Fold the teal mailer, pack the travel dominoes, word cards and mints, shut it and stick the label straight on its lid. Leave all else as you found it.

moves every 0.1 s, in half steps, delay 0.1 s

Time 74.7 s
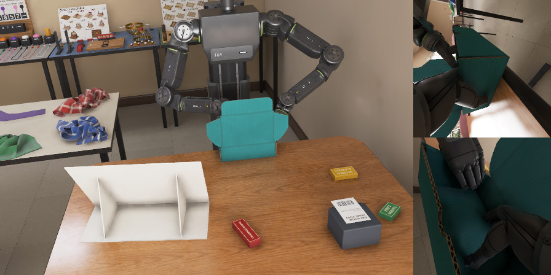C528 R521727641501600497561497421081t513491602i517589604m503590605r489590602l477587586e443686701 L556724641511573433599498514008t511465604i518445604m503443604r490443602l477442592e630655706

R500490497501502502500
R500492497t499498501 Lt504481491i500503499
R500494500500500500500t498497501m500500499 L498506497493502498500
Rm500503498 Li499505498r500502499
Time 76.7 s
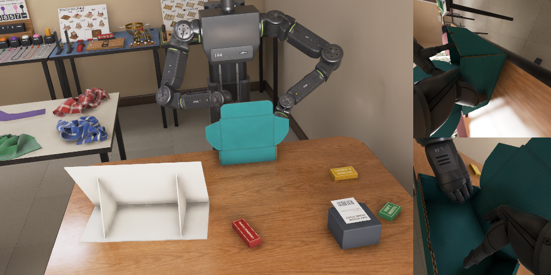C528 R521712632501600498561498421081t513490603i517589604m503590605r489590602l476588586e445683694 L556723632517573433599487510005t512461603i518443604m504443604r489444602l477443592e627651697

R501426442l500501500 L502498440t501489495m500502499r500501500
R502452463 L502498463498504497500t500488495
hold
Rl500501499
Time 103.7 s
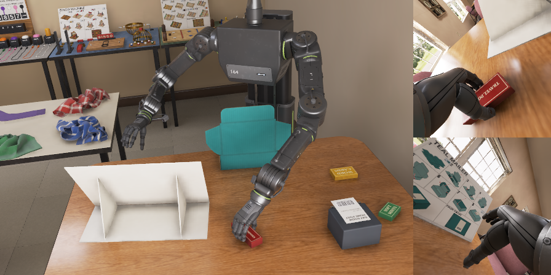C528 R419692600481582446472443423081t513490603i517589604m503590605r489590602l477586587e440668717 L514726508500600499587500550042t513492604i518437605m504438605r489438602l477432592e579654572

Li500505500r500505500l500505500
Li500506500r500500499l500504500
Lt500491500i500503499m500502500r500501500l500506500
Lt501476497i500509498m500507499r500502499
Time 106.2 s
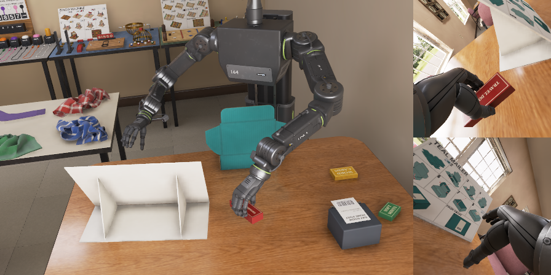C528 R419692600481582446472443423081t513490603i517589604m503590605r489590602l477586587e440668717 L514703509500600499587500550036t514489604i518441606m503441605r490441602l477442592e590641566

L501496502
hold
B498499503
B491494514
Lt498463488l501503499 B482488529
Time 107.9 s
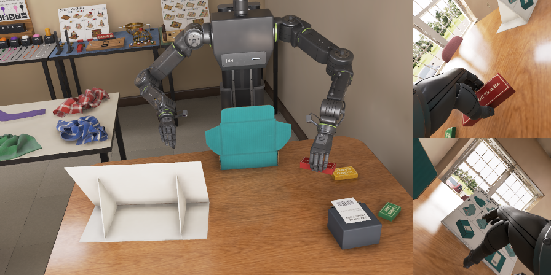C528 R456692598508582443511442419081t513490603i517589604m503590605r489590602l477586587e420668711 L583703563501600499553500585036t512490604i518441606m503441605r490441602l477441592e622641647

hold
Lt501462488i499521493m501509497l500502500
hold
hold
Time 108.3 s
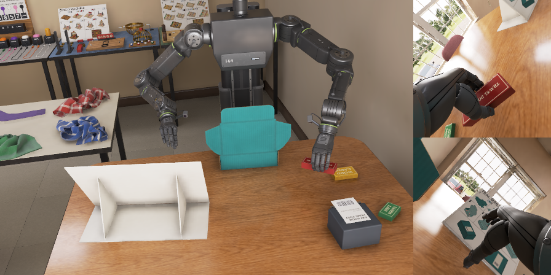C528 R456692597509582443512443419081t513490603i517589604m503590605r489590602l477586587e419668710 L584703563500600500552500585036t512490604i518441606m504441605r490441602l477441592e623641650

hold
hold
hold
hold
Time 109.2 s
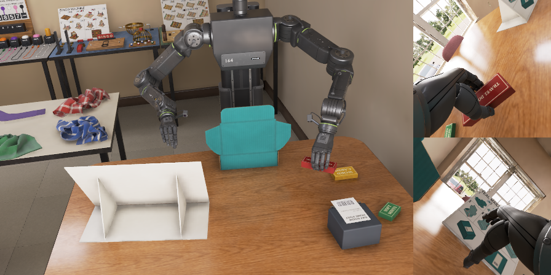C528 R456692598509582443512443419081t513490603i517589604m503590605r489590602l477586587e419668711 L584703564501600499553500585036t512490604i517441606m504441605r490441602l477441592e624640651

L573478653500534500500
L567480658501536502500t502462488r500506498
L550482658503536500500e589468613
L526488656503536500500
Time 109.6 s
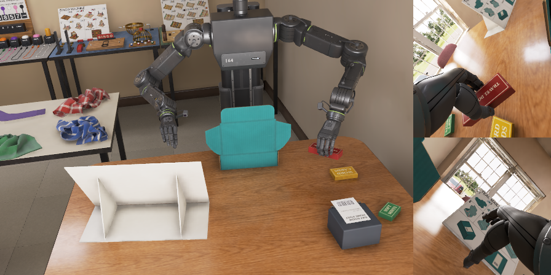C528 R456692598509582443512442419081t513490603i517589604m503590605r489590602l477586587e419668711 L595700585501600498566501575036t512490604i517441606m504441605r490441602l477441592e643638667

L500492658503536500500
L471498657503536500500
L447500656503536500500
L425504642503536500500
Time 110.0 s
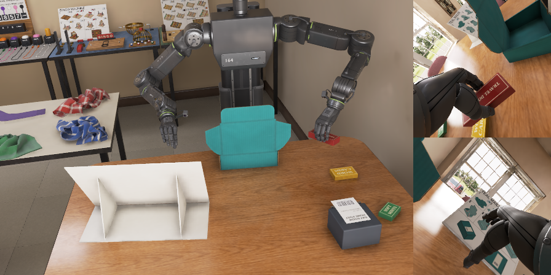C528 R456692598509582443512443419081t513490603i517589604m503590605r489590602l477586587e419668710 L597699609501600498579500561036t512490604i517441606m504441605r489441602l477441592e654633683

L409506625503536500500
L390508594503536500500
L374508563503536500500e474528447
L357510526503536500500e453542408
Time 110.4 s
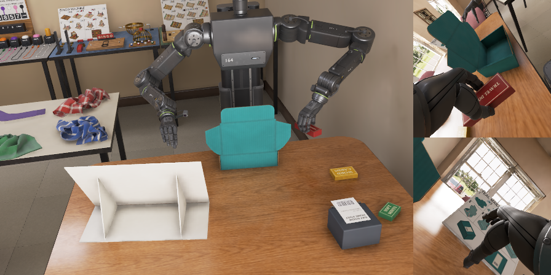C528 R456692598509582443512443419081t513490603i517589604m503590605r489590602l477586587e419668710 L585700629501600499589500545036t512490604i517441606m504441605r489441602l477441592e656633689

L344510500503536500500e432548384
L337510481500534500500e409550371
L337510473500534500500
L353508476498530501500
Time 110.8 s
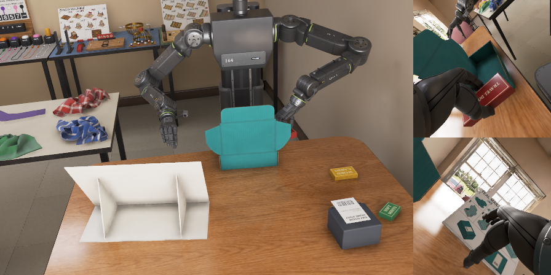C528 R456692598509582443512443419081t513490603i517589604m503590605r489590602l477586587e419668710 L562702632501600500596499527036t512490604i517441606m504441605r489441602l477441592e646640673

L380506481498524501500
L422502489498516501500
hold
hold
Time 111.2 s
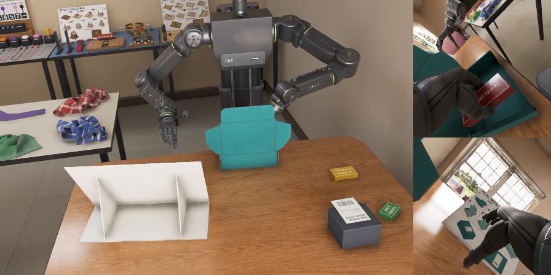C528 R456692598509582443512443419081t513490603i517589604m503590605r489590602l477586587e419668711 L540703628501600500599499513036t512490604i517441606m504441605r489441602l477441592e630646658

hold
hold
hold
hold
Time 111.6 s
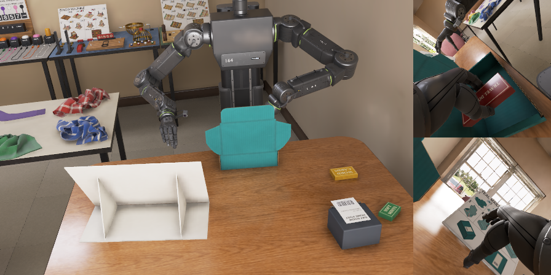C528 R456692598509582443512443419081t513490603i517589604m503590605r489590602l477586587e419668711 L540703628501600499599499512036t512490604i517441606m504441605r489441602l477441592e630646657

hold
L500500500
hold
hold
L501498502
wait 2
L501530502
L500564500
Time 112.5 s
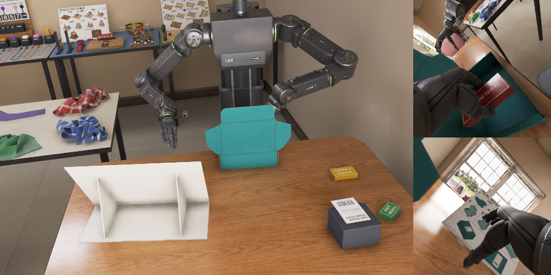C528 R456692598509582443512443419081t513490603i517589604m503590605r489590602l477586587e419668710 L540703628501600499599499512036t512490604i517441606m504441605r489441602l477441592e630646657

L497594500501500502500
L497600500
L497590500
L500572500
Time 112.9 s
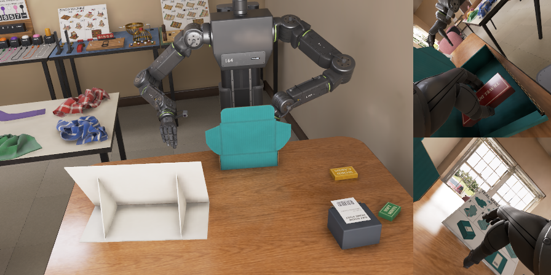C528 R456692598509582443512443419081t513490603i517589604m503590605r489590602l477586587e419668710 L539717627500600500599500512036t512490604i517441606m504441605r489441602l477441592e626653659

L501546502
hold
hold
hold
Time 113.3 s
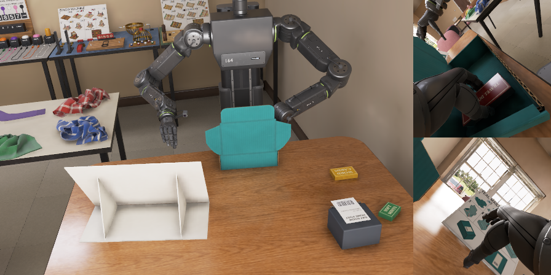C528 R456692598509582443512443419081t513490603i517589604m503590605r489590602l477586587e419668710 L539725627500600500599500512036t512490604i517441606m504441605r489441602l477441592e625656659

hold
Lt502471493i500516495m500507498r500504499
L501496502t500490499i500506499m500502499r500501500l500501500
L501494502t500501500i500499500m500499500r500499500l500499500
Lt499501500r500498500l500498500
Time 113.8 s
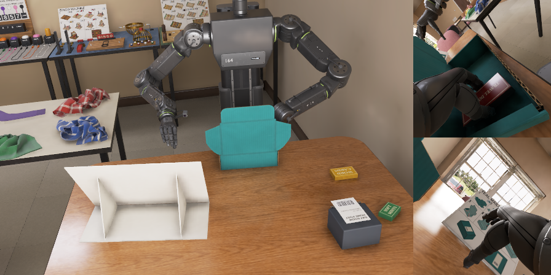C528 R456692598509582443512443419081t513490603i517589604m503590605r489590602l477586587e419668710 L539725627500600500599500512038t513491605i518441606m504441605r489441602l477442592e625656659

L501492502t499501500i500498500m500498500r500498500l500497500
L501484502t500501500i500498500m500497500r500497500l500497500
L501454502t500503499i500493499m500494500r500494500l500493500e511474492
L501422502t500505499i500488499m500490500r500489500l500487500
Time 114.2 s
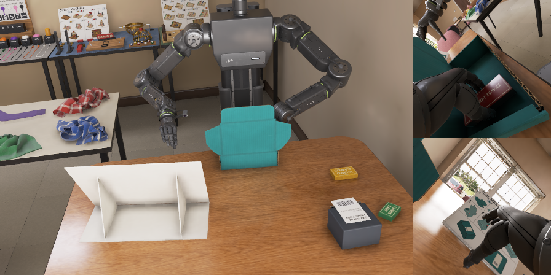C528 R456692598509582443512443419081t513490603i517589604m503590605r489590602l477586587e419668710 L539724627500600500599500512042t512493605i518439606m504438605r489439602l477439592e625656659

L508398504500496500500t500509500i500485500m500486500r500486500l500486499
L520394507500490500500t500512500i500484500m500483500r500484500l500487497
L555410513500476500500t500513499i500485499m500482500r501485500l500490496
L591432521501460502500i500489499m500487500r500486500l499489495
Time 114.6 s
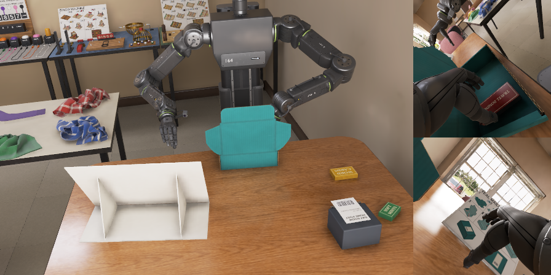C528 R456692598509582443512443419081t513490603i517589604m503590605r489590602l477586587e419668710 L541709627500600500599500515071t512504604i518420606m504420606r489421602l477421590e631647659

L627456529501444502500i500493499l500493496
L649472535501434502500l500495497
L659482530502428499500l500498499
L659488517502426499500
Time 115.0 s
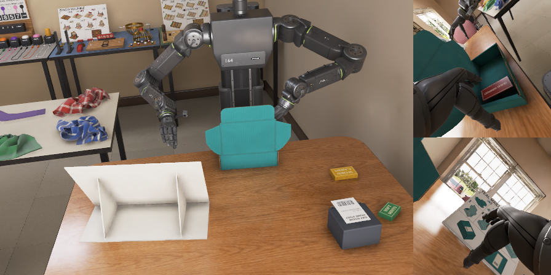C528 R456692598509582443512443419081t513490603i517589604m503590605r489590602l477586587e419668710 L556702630499600500592501538081t512511603i518411604m504411605r489410602l477413586e644643671

L650494492502426499500
L639502465502426499500
L622508430500426500500
L611514401500424500500
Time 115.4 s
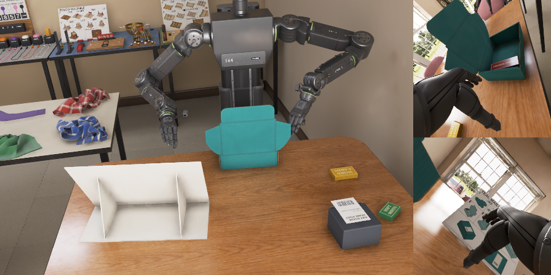C528 R456692598509582443512443419081t513490603i517589604m503590605r489590602l477586587e419668710 L580700630499600500570500571081t512511603i518411604m504411605r489410602l477412586e655636689

L601516378499424498500e488510471
L596518365499424498500
L593520359499424498500
L591520358499424498500
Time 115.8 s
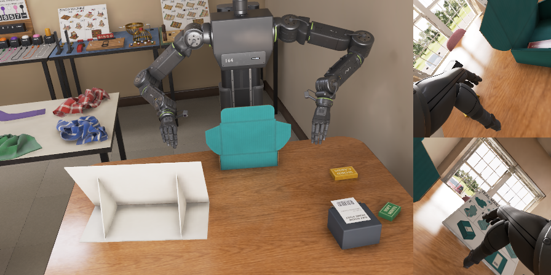C528 R456692598509582443512443419081t513490603i517589604m503590605r489590602l477586587e419668710 L598703610499600501531499595081t512511603i518411604m504411605r489410602l477412586e653638685

L587520363499428498500
L578516378499434498500
L556512415499454498500
hold
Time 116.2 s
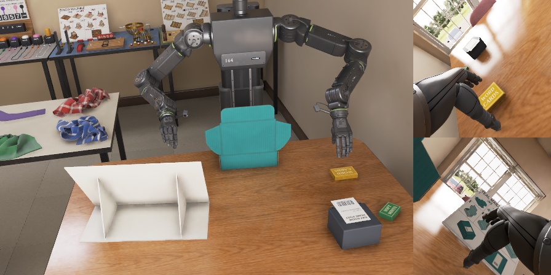C528 R456692598509582443512443419081t513490603i517589604m503590605r489590602l477586587e419668710 L610706591499600501498499600081t512511603i518411604m504411605r489410602l477412586e648642677

L511502482
hold
hold
hold
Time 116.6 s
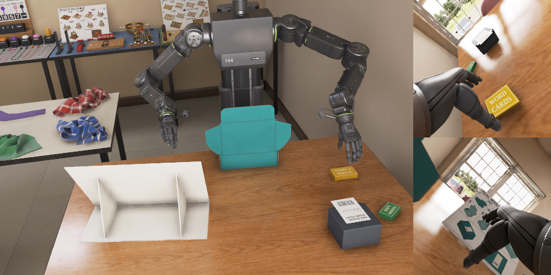C528 R456692598509582443512443419081t513490603i517589604m503590605r489590602l477586587e419668711 L614707585499600501487499599081t512511603i518411604m504411605r489410602l477412586e645644673

L498536497t500489502i500505501m500505500r500505500l500503502
L497570492499502498500i500505501
L497596492t500491501i500505501l500503502e470538480
L496598495t500495500i500500499m500504500r500504500l500504502
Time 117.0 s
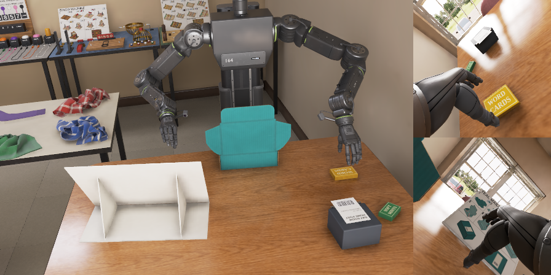C528 R456692598509582443512443419081t513490603i517589604m503590605r489590602l477586587e419668710 L614711584500600500487499599075t513503604i518417606m504414605r489414602l477414587e644645672

L499578498500502500500t500496500i500498499m500505500r500504500l500504502
L498554501t500495500i500497498r500504500
Lt500495500i500497498m500505500r500504500l500503501
Lt500495500i500496498m500505500r500504500l500503501
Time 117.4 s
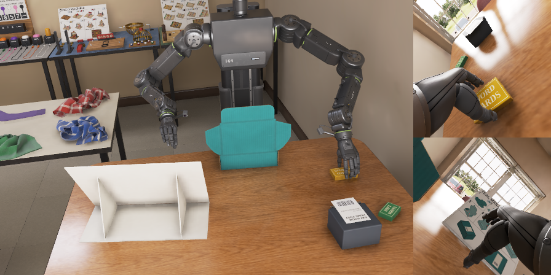C528 R456692598509582443512443419081t513490603i517589604m503590605r489590602l477586587e419668710 L613725583500600501488499599063t513496605i517421607m504420605r489419602l477419589e639651670

Lt500495500i500492498m500505500r500504500
Lt500496500m500505500r500504500l500505502
Lt500496500m500505500r500504500l500510502
Lt500501500m500505500r500504500
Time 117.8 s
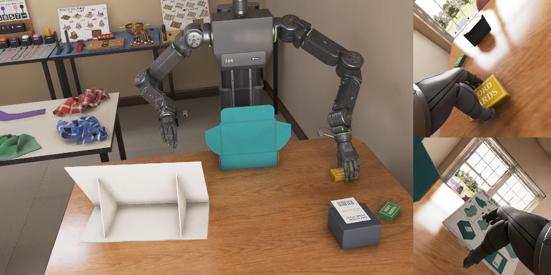C528 R456692598509582443512443419081t513490603i517589604m503590605r489590602l477586587e419668710 L613726583500600501488499599060t513492605i517416606m504425605r489423602l477422590e639651670

Lt501489499i500505501m500503499r500500499l500497499
Lt502476496i500512503m500505499r500499500
Lt503465492i500517503m500508499
Lt501471493i500514502m500512499r501505500
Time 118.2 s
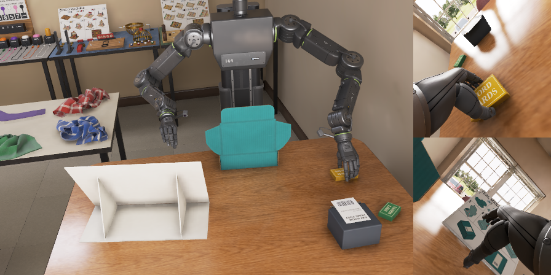C528 R456692598509582443512443419081t513490603i517589604m503590605r489590602l477586587e419668710 L613726583500600501488499599054t514489604i517419606m504425605r489424602l477424591e639652670

Lt500472493i500514501m500517498r501508500l500502501
Lt500472492m500518497
L500490503
L500474503t500470491i500510500r500507500
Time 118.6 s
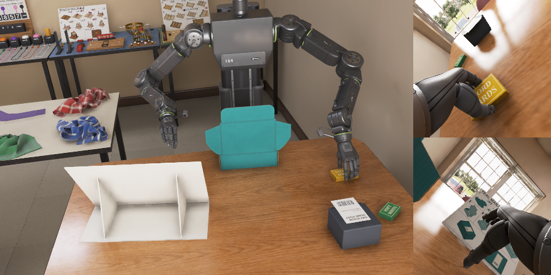C528 R456692598509582443512443419081t513490603i517589604m503590605r489590602l477586587e419668710 L613726583500600501488499599050t514487605i517424607m503425605r489425602l477424591e639651670

L501440502
L500406503
L494386512498504501500
L482384526498510501500
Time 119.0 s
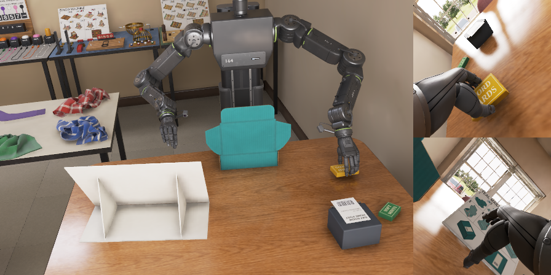C528 R456692598509582443512443419081t513490603i517589604m503590605r489590602l477586587e419668710 L613719583500600500488500599050t514487605i517424607m503425605r489425602l477425592e641649671

L462400556500524500500t498470491m501515498
L444422588500538500500
L428446617502548499500e545456559
L422464635501556502500
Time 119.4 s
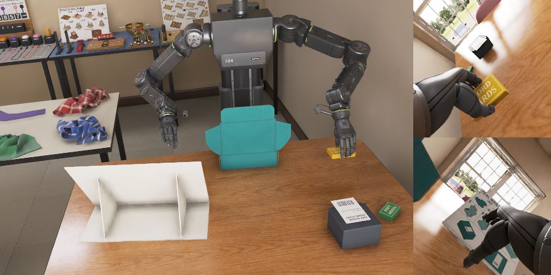C528 R456692598509582443512443419081t513490603i517589604m503590605r489590602l477586587e419668710 L609703590500600499498501600050t514487605i517424607m503425605r489425602l477425592e648642676

L417480646501558502500
L417494651501560502500
L414502648503560500500
L410504639503562500500
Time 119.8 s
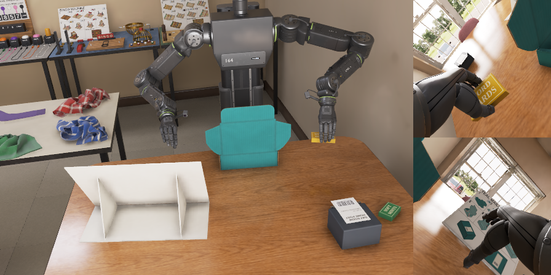C528 R456692598509582443512443419081t513490603i517589604m503590605r489590602l477586587e419668710 L597698611500600499527501596050t514487605i517424607m503425605r489425602l477425592e654636687

L399506615503562500500t497470491m501516498r501507500
L384506588501562502500
L366506554501562502500
L349508527501560502500e447550404
